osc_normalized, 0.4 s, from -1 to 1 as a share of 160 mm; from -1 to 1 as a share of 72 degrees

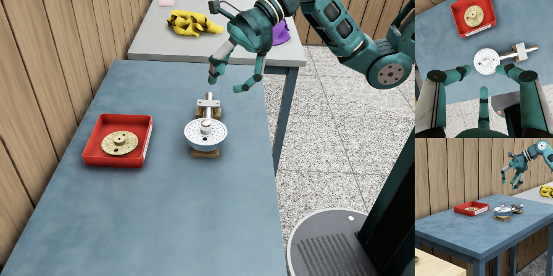R 544 -72 206, 41 -6 -91, -81 -48 -34, 52, tips 0 -34 152, 29 17 152, -29 17 152. Base. Camera 719 576 606, -16 -74 -65, -98 19 2

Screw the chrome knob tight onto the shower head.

done
